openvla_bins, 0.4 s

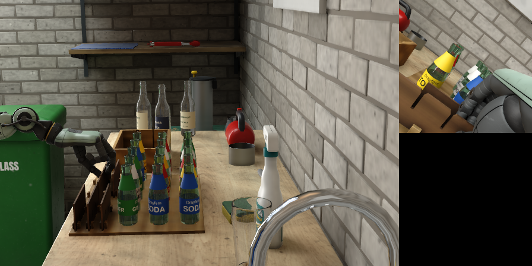R -281 108 1815, 43 88 21, 90 -43 -7, 11, tips 19 41 148, 31 71 150, 8 71 150, -13 49 80. Base. Camera 1466, -1 -98 -22

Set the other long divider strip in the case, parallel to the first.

128 128 128 128 128 128 0 128 132 128 128 124 128 128 124 128 128 128 128 128 128 128
